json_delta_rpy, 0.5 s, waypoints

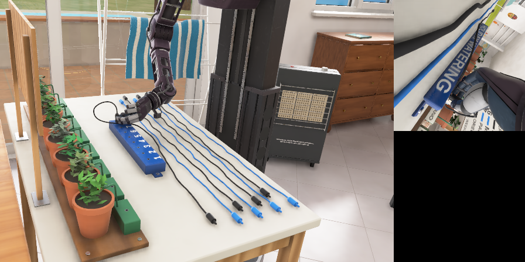R 367 -127 48, 84 -49 -25, 50 87 -2, 9, tips 11 29 105, 20 50 105, 6 50 106, -9 35 48, -18 34 44. Base. Camera 1025 857 536, -66 -63 -40, -72 69 9

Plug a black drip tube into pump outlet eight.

{"arm": {"position": {"x": -0.3, "y": -2.1, "z": 5.8}, "rotation": {"roll": 5.9, "pitch": 9.6, "yaw": 0.0}, "grip": 0.24, "thumb": {"thumb_x": 1.1, "thumb_y": -5.1, "thumb_z": 0.0}, "index": {"index_x": 0.3, "index_y": 6.3, "index_z": -0.1}, "middle": {"middle_x": -1.0, "middle_y": 5.0, "middle_z": 0.0}, "ring": {"ring_x": 0.0, "ring_y": -2.0, "ring_z": 7.0}, "little": {"little_x": 0.0, "little_y": -1.0, "little_z": 6.0}}, "base": {"forward": 0.1, "left": -0.2, "turn_left": 0.0}}
